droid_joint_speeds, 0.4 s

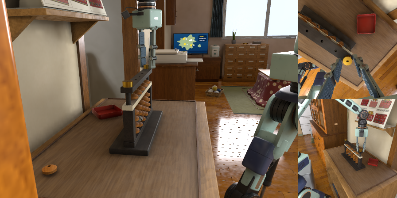R joints 38 36 -20 91 14 55 108, 363 -425 224, 0 0 -100, 16 -99 0, 37. Torso joints 371. Base. Camera 846 346 339, -51 -81 -27, -84 54 -2

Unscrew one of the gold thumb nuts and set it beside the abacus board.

[-0.13, 0.04, -0.19, 0.00, 0.15, 0.02, 1.04, 0.87, 0.003, 0.000, 0.000, 0.000]
